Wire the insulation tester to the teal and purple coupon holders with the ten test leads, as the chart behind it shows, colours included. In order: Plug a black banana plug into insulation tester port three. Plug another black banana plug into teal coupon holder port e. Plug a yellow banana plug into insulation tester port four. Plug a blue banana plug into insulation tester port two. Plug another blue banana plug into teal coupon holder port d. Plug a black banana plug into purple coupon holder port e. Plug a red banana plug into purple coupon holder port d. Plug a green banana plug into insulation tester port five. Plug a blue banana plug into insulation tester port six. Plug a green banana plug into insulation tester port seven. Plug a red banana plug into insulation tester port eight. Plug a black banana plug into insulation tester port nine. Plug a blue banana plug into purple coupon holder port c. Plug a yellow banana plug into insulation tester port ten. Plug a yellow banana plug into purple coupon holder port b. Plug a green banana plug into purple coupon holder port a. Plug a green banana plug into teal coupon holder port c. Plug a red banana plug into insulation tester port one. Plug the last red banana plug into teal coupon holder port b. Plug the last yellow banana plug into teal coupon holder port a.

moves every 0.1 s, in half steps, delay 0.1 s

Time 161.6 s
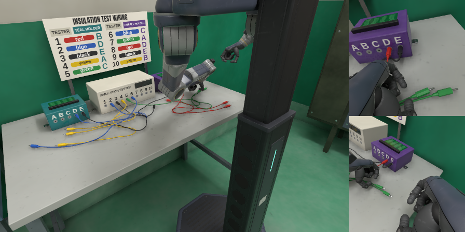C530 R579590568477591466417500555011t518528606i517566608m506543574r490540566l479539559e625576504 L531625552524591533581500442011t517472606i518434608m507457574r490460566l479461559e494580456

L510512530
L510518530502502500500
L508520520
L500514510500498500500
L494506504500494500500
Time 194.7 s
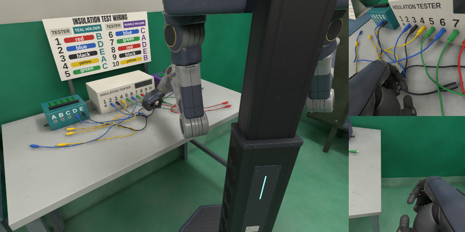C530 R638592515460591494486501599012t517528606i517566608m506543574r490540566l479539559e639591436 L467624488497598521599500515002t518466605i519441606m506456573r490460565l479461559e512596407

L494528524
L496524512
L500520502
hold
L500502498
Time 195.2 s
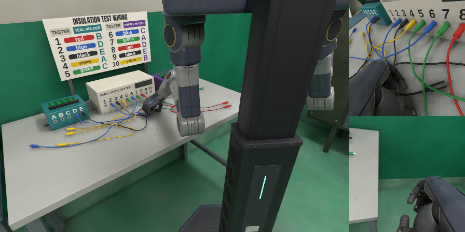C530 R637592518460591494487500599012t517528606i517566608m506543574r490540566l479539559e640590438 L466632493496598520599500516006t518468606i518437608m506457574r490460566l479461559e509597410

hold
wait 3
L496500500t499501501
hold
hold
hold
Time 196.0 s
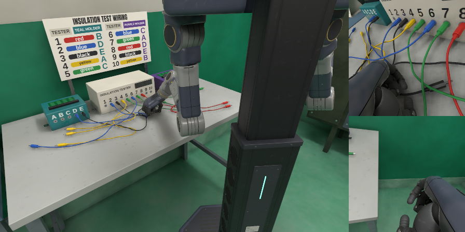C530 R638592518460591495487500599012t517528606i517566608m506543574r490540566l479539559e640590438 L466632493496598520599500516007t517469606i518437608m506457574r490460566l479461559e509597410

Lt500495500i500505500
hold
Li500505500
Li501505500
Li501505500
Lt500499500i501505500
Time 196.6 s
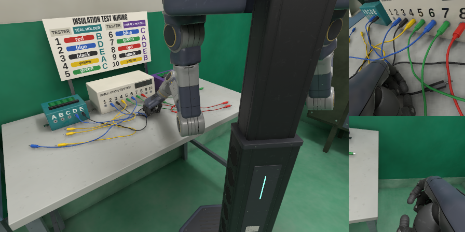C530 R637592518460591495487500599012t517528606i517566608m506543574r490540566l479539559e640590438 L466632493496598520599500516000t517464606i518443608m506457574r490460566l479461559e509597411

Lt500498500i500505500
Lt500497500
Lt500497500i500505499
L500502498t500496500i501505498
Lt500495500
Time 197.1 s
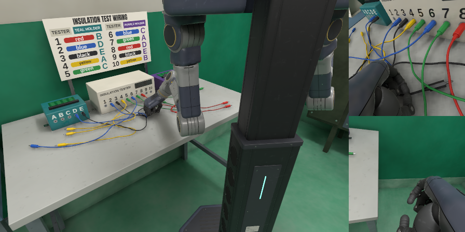C530 R638592518460591495487500599012t517528606i517566608m506543574r490540566l479539559e640590438 L466632493496598520599501516000t518462607i519448609m506457574r490460566l479461559e509597410

Lt500496498i501505497
Lt502487492i503513491m500500498r500500498l500500498
Lt503480486i505519484m500500497r500500497
Lt503478484i505521482m500500497l501500497
Lt503478484m500500497r500500497
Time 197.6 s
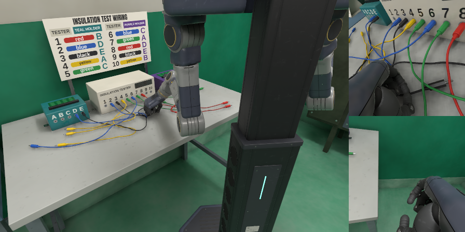C530 R638592518460591495487500599012t517528606i517566608m506543574r490540566l479539559e640590438 L466632493496598520599501516000t518461607i519449608m506457572r490460564l478461558e509597410

Lm500500497r500500497l501499497
Lm500500497
L502500488m500500497r500500497l500500498
L510498472m500500497l500500498
L517494458m500500497r500499497l500500498
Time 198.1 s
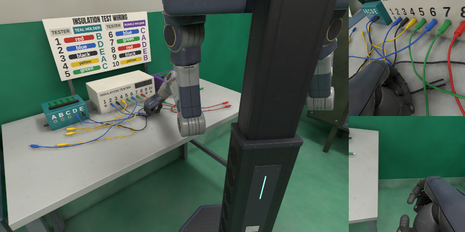C530 R638592518460591495487500599012t517528606i517566608m506543574r490540566l479539559e640590438 L466632492496598520599501515000t518461607i519449608m506457568r490460560l479460554e510597410

L521492452i505521482m500500497l500499498
L523494452t502481487i504518486m500500497r500499498l500499498
L525498452t501485491i503514490m500500497r500499498l500499498
L525500454t501489493i502511492m500499498
L525500458r499499499l500499499
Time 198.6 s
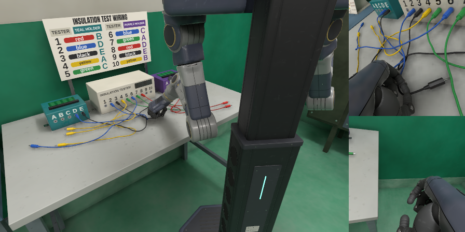C530 R638592518460591495487500599012t517528606i517566608m506543574r490540566l479539559e640590438 L472630480496598520599500516000t518461607i519449609m506456563r490459557l478459551e517593397

L520500470m500498500r499499499
L508500486m500499500r499498499
hold
Lr500499500
hold
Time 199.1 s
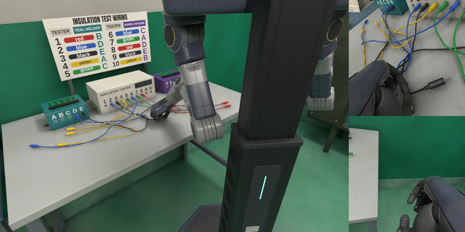C530 R638592518460591495487500599012t517528606i517566608m506543574r490540566l479539559e640590438 L476630474496598520599501515000t518461607i520449609m506455562r490457555l478458550e521589390

hold
Lt500492496i501508495m500500501r500501501l500500501
Lt498506505i498493504m500501505r500502503l501502502
Lt497523511i496473510m500501507r500501505l501502504
Lt497529510i496467509m500501510r500502506l501502505
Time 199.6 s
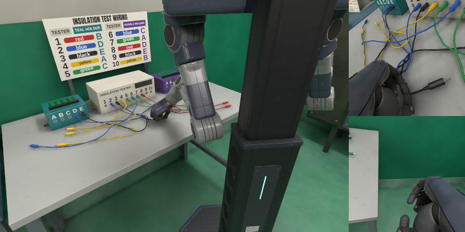C530 R638592518460591495487500599012t517528606i517566608m506543574r490540566l479539559e640590438 L476630474496598520599500516000t517463609i519446611m506456565r490458557l478459552e521589390

L500500498t497524507i497471506r500501504l500501504
Lt497523503i498477502m500500505r500500502
Lt496520502i499484501m500500502r500500502l500500502
Lt497519501i499489500r500500502
Lt497517500r500500502l501500502
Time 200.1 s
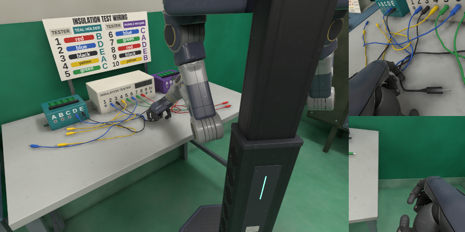C530 R638592518460591495487500599012t517528606i517566608m506543574r490540566l479539559e640590438 L476629474496598521599501516042t515489617i515408619m506456574r490459563l478461557e520590391

Lt495514500i500502500r500500502
Lt497511500i500504500l500500502
Li501506500l500500501
L504510496t498503500i500506500r500501501
L504504498t498501500i500506500
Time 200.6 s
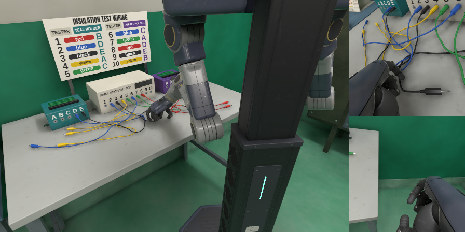C530 R638592518460591495487500599012t517528606i517566608m506543574r490540566l479539559e640590438 L476629474497598521599500516052t515500617i515409618m506456574r490459566l478461559e521590391

L504494496t498498500i500506500
L502482494t497495500i501505500
L500468486t500493500i501501500
L502456478t501494501
L504454472t503496501
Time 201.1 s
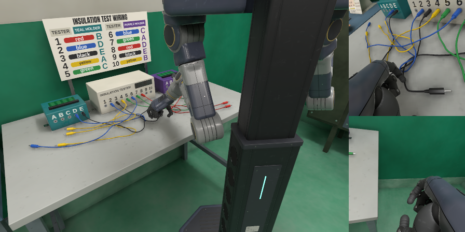C530 R638592518460591494487500599012t517528606i517566608m506543574r490540566l479539559e640590438 L477625473496598520599500516045t512496617i515415618m506456574r490460566l478461559e521589390

L504460474i499499500
L500472482
L498488492
hold
hold
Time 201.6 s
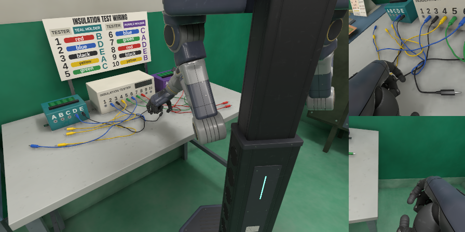C530 R638592518460591495487500599012t517528606i517566608m506543574r490540566l479539559e640590438 L478616468496598520599500516042t515492618i515414618m506456574r490460566l478461559e522587387

L496500506506510500500t500494492i501508489
L494502514510520500500t502489488i502512489
L492506526516534500500t502489489i502511491
L491510536522544498500t501491495i501510498
L489518538524546498500t501491499i501505500
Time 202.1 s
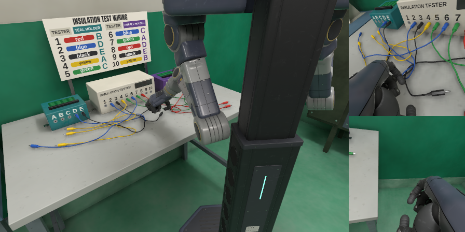C530 R638592518460591495487500599012t517528606i517566608m506543574r490540566l479539559e640590438 L477617473502596529600499496025t517481607i517426608m506456574r490460566l478461559e523585383

L489526534522542498500t501492500i501505500
L492534520514526498500t500499500i500502499
L496536504t500497497i501509496m500500498r500499498l500500499
L498524498t500501500i500502500m500501500r500499500l501500500
Lt500498500m500500501
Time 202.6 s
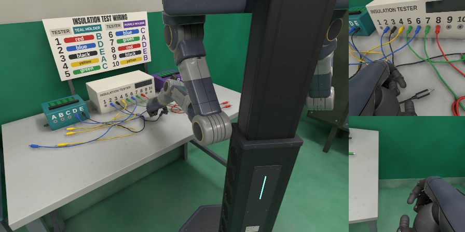C530 R637592518460591495487500599012t517528606i517566608m506543574r490540566l479539559e640590438 L475625479512591539596499471012t517473605i518436606m506456573r490460565l478461559e522581377

Lt501494499i501505499m500500499r500500499l501500500
Lt500499501i500499501m500499500r500501500l500500501
L500500500
L502504512t500502501m500500501r500500501
L506512524502502500500t500501500
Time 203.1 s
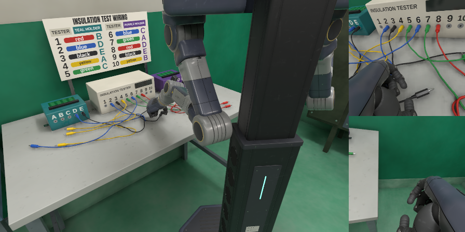C530 R637592518460591495487500599012t517528606i517566608m506543574r490540566l479539559e640590438 L475625480512591539596500471011t517472607i518435608m506456574r490460566l479461560e522581377

L506520528
L504524524500502500500
L502524512
L502520502
L500512496
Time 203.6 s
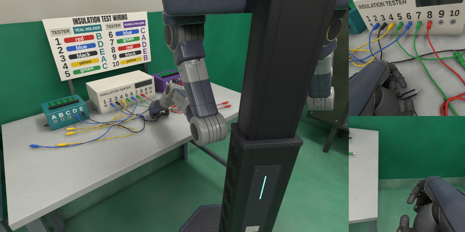C530 R637592518460591494487500599012t517528606i517566608m506543574r490540566l479539559e640590438 L477631486512591539595500470012t517472606i518434608m506456574r490460566l479461560e520585382

hold
hold
hold
Lt500495500i500505500
hold
Li500505500
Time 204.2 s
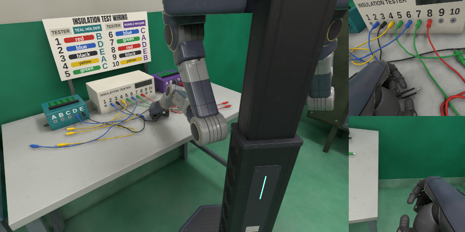C530 R638592518460591495487500599012t517528606i517566608m506543574r490540566l479539559e640590438 L477632486512591539595500470009t518470606i518436608m506456574r490460566l479461560e521585382

Li501505500
Li500505500
Lt499499500i500505500
Lt500499499i501503499l500500499
L500502498t501490494i502510494m500500498r500500497l500500498
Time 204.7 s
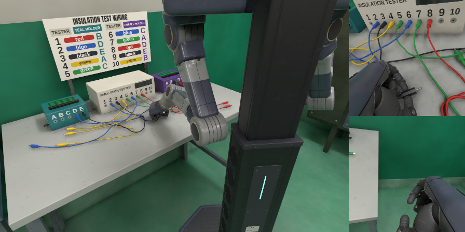C530 R638592518460591495487500599012t517528606i517566608m506543574r490540566l479539559e640590438 L477632486512591539595500470003t518467606i518442608m506456574r490460566l479461560e521585382

Lt502482489i504516488m500500497l501500497
Lt502481489i503516489m500500497r500500497
L498490498t502485493i503514493m500500497r500500497l501499497
L498474498t501489496i502510496m500500497r500500497
L496452508500492504500t501491496i502509496m500500497r500500497l500500498
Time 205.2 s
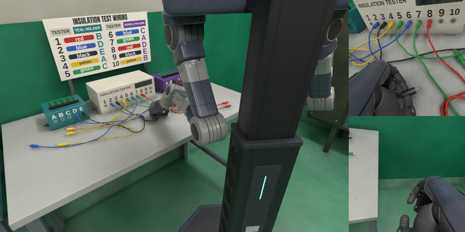C530 R637592518460591495487500599012t517528606i517566608m506543574r490540566l479539559e640590438 L477630486512591539595500470000t518465605i519444607m506456570r490460562l479460556e521585382

L492432524502478510500m500500497r500500497l500500498
L487436544502460516500t501490495i501510494m500500497l500500498
L481458562502444524500t501487493i501512492m500500497r500499497l500499498
L477476574500436528500t502485492i502514491m500500497l500499498
L475486574496436528500t502483490i503516490
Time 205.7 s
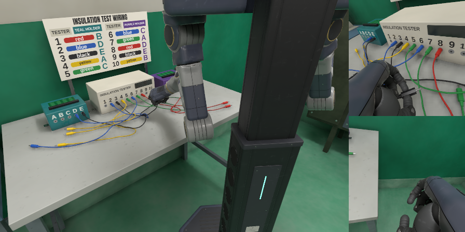C530 R638592518460591495487500599012t517528606i517566608m506543574r490540566l479539559e640590438 L473617497485590540599515504000t518465606i519444607m507456565r490459558l479460553e515593397

L473490572492438528500t503480487i504518487m500499498r499499499l500499498e417510681
L475492570490442526500t503479487i505519487e443484679
L479494568490448520500t503478486i504520486m500499499e477466662
L473508560492462512500r500499499e498464620
L473528550494480504500e501468580
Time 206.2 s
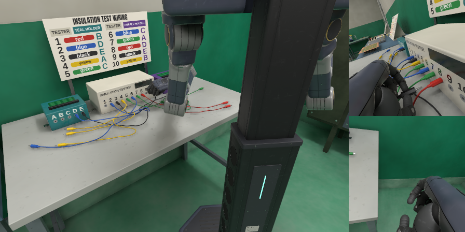C530 R637592518460591495487500599012t517528606i517566608m506543574r490540566l479539559e640591438 L465615516448584515577538552000t518465606i519444607m507455563r490458557l478458551e497594443

L473536538
L476532528500500500500
L486518514
hold
Lt503480487i504520486r500499500
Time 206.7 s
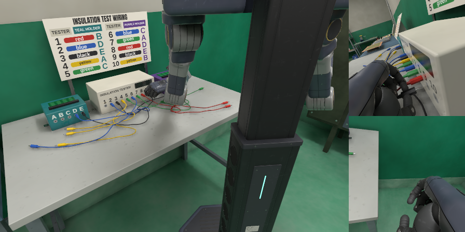C530 R637592518460591495487500599012t517528606i517566608m506543574r490540566l479539559e640591437 L459622524446583511573541555000t518464606i519444608m506455563r490458556l478458551e497589457

Lt502484491i503516490m500499499r500499499
L498500498t501488494i502512493m500499498l500499499
L494502502t501490495i502510494m500500499
L490504508
L490502510m500500501l500500501
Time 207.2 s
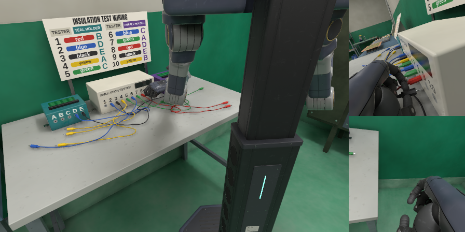C530 R637592518460591495487500599012t517528606i517566608m506543574r490540566l479539559e640590437 L459622525446583511573541555001t518465606i520444608m506454561r490457555l478458550e497588457

L492500510
L494496510
L494496512500500500500t503488494i500512494
L494496512t504486493i501514492
Lt506484491i501516490
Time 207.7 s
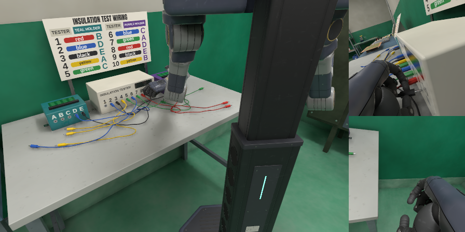C530 R638592518460591495487500599012t517528606i517566608m506543574r490540566l479539559e640590437 L457622527446583510573541555001t516465606i521444608m506454562r490457555l478458551e497587460

Lt506482489i500517488
Lt508480487i504519487
Lt508478486i505520486
hold
hold
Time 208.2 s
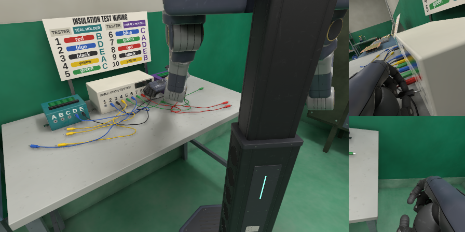C530 R638592518460591495487500599012t517528606i517566608m506543574r490540566l479539559e640590438 L457622528446583510573541555000t515465606i519444608m506454562r490457555l478458551e497586460

L500498496
L504498488
L506500480
L508500478t505482489i504517489
L506500486t504486493i503513492m500500499l500500499
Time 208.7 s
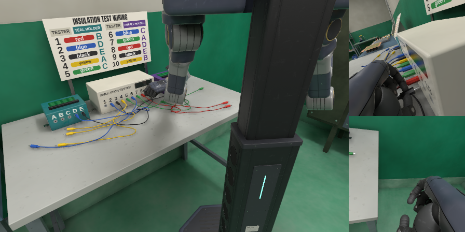C530 R637592518460591494487500599012t517528606i517566608m506543574r490540566l479539559e640590438 L458622525446583510573541555000t519464606i519444608m506454562r490457555l478458551e497588458

Lt503490495i502510494
Lt502490495l501500500
Lm500500501
L500498498
L500498498
L500500506
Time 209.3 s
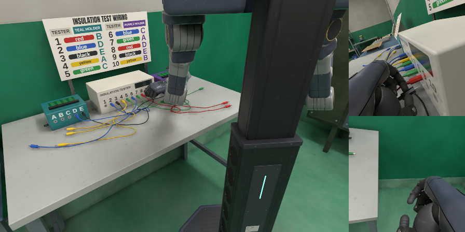C530 R637592518460591495487500599012t517528606i517566608m506543574r490540566l479539559e640591437 L459622524446583510573541555001t520465606i519444608m506454562r490457555l478458550e497589457

L500504512
L498502512498500498500
L494498510
L492496506
L492496504
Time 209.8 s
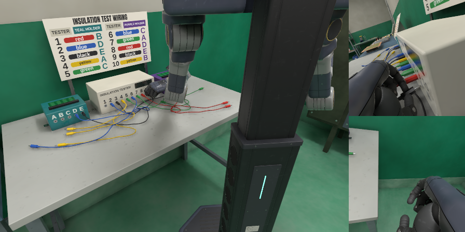C530 R637592518460591495487500599012t517528606i517566608m506543574r490540566l479539559e640590437 L459623527446584509573541554001t520465606i519444608m506454562r490457555l478458550e497587460

L490494504
L490492504t500490495
L492494504t501487494i503512492
Lt502485493i503514491
Lt503483491i504516489
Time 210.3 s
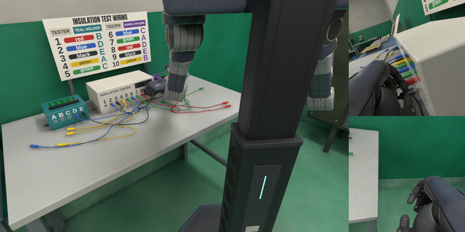C530 R638592518460591495487500599012t517528606i517566608m506543574r490540566l479539559e640590437 L457622528446584509573541554001t518465606i518444608m506454562r490457555l478458550e497586461

Lt503481489i504518487
L496498502502498500500t504478486i505521484
L494496510502496500500i505521485
L492496516500494500500
L492494516500494500500
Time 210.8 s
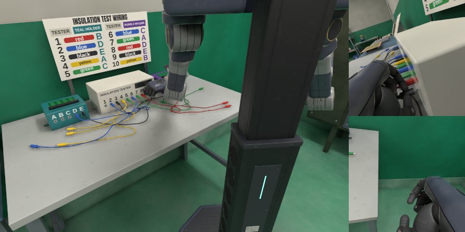C530 R638592518460591495487500599012t517528606i517566608m506543574r490540566l479539559e640590437 L456622529446584509573540556001t518465606i519444608m506454562r490457555l478458550e497585462

L490494518502494500500
L488496520
L488496518
L488496516t504479486
L488496518
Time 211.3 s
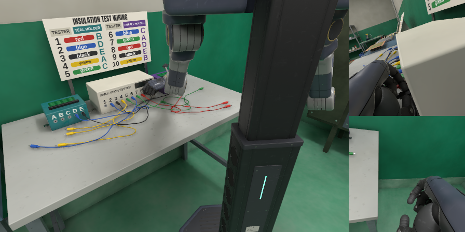C530 R638592518460591495487500599012t517528606i517566608m506543574r490540566l479539559e640590438 L456621530446584506570541559000t516464606i518443608m506454562r490457555l478458550e497582467

L488496518
L490496514
L494496508502504502500
L498498500502508502500
L502498494500508500500
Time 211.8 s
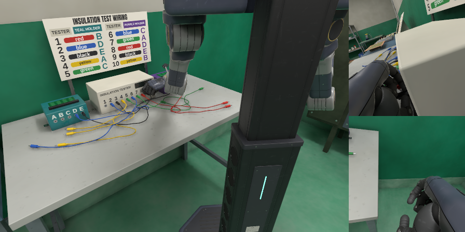C530 R638592518460591495487500599012t517528606i517566608m506543574r490540566l479539559e640590438 L455621531446584506570541559000t513464605i518443609m506454562r490457555l478458550e497582467

L502498492500506498500
L502498494
Lt505481488i505520486
Lt504485491i504516489m500500499
Lt503486492i503515490
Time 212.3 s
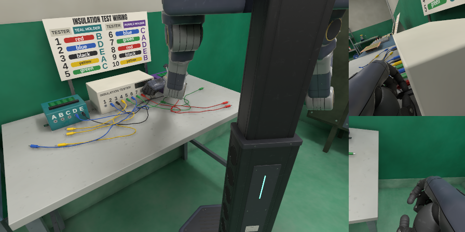C530 R637592518460591494487500599012t517528606i517566608m506543574r490540566l479539559e640591438 L455621531447584509573540556000t516464606i518443609m506454562r490457555l478458550e497584463

L502498496t502488494i502513493m500501500
Lt501496498i501505498m500500501
Lt500501500i498500500
Lt499502500i495498499
Lt499503500i498497499
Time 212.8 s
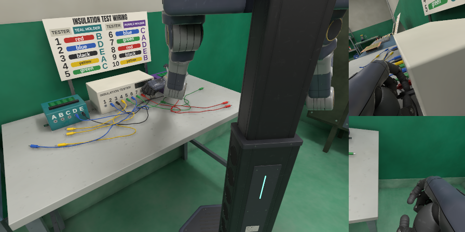C530 R637592518460591495487500599012t517528606i517566608m506543574r490540566l479539559e640591437 L456621530446584509573540556002t516465606i520442610m506455562r490457555l478458550e497585463

Lt499504501i499497499
Lt500507500i499492498m500501505r500502504l500502503
Lt501504500i499494499m500502507r500501503l501503504
Lm500502507r500502507l500502504
Lt501500500m500501506r500501503l501502504
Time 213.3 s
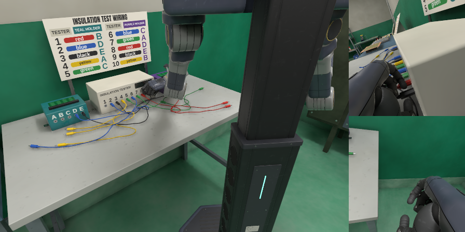C530 R638592518460591495487500599012t517528606i517566608m506543574r490540566l479539559e640591437 L456621530446584509573540556012t516472606i517434608m506456567r490458558l478460553e497585463

L500496498t501500500m500500505r500503504l501501505
L508480498i500501500r500502503
L518462492502500498500r500501503
L523452468510498488500
L521450440518496478500r500499501l500500501
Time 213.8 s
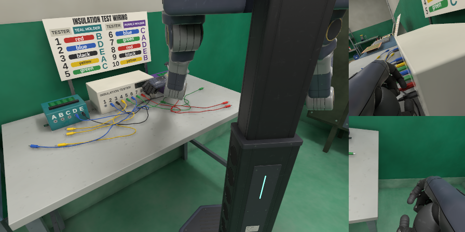C530 R637592518460591495487500599012t517528606i517566608m506543574r490540566l479539559e640590437 L457618530447584509573540556012t517472606i517434608m506457574r490461564l479461558e497585462

L485464422516492480500r500499501
L437484411510486488500r500499501
L407498410506482494500
L401504412506480496500
L401504410506480496500
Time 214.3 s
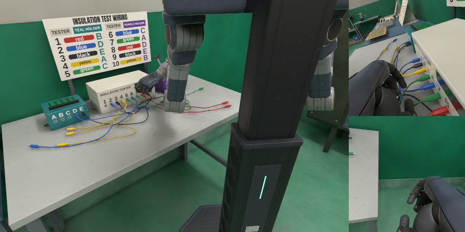C530 R638592518460591495487500599012t517528606i517566608m506543574r490540566l479539559e640590437 L452610512458589516573522565012t517472606i517434608m506456574r490460565l479461560e495593445

L403502410504480496500
L403500410504480498500
L403500412506482498500
L403500412506482498500
L401498412504480498500
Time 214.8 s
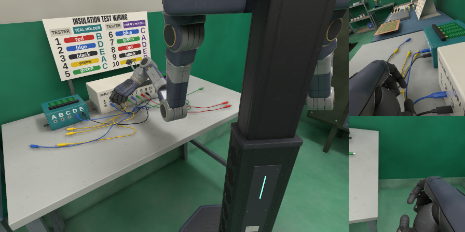C530 R637592518460591495487500599012t517528606i517566608m506543574r490540566l479539559e640590437 L422611485460591513559515579012t517472606i517434608m506456574r490460566l479461560e494596435

L401498412504480498500e472496498
L403500412506482498500
L403502410506482498500
L403504412506480498500
L403508412506480500500
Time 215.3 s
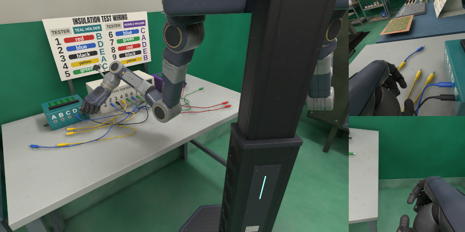C530 R637592518460591495487500599012t517528606i517566608m506543574r490540566l479539559e640591438 L395611460460591510544509589012t517472606i517434608m506456574r490460566l479461560e487594435

L403510414506482500500
L403514414506482498500
L403516414506482500500
L407522418506482500500
L415528423506482500500
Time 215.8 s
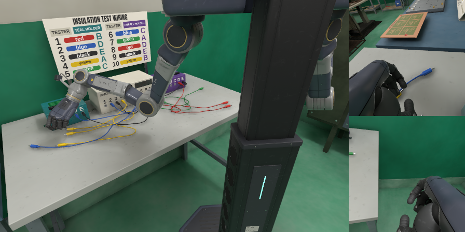C530 R637592518460591495487500599012t517528606i517566608m506543574r490540566l479539559e640590438 L368614436460591508528503596012t517472606i517434608m506456574r490460566l479461560e470587437

L441536447504488500500
L472542474
L492532494500498502500
L502512500
hold
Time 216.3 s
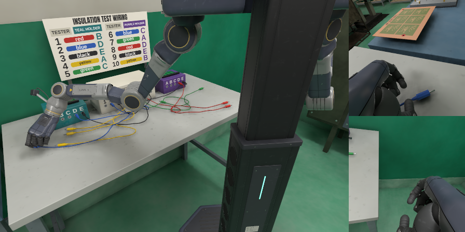C530 R637592518460591495487500599012t517528606i517566608m506543574r490540566l479539559e640590438 L354624424460591507519500598012t517472606i517434608m506456574r490460566l479461560e458580436

L502498500
L500500500
L490504502
L478510504
L472518504
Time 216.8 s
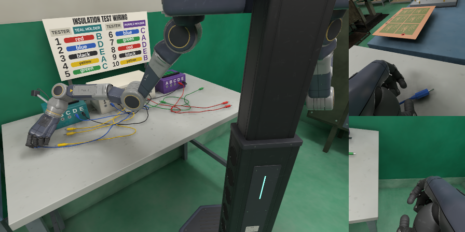C530 R637592518460591495487500599012t517528606i517566608m506543574r490540566l479539559e640590438 L354625424460591507519500598012t517472606i517434608m506456574r490460566l479461560e458580436

L474524502502500500500
L484524500
L496522500
L502514498500500500500
hold
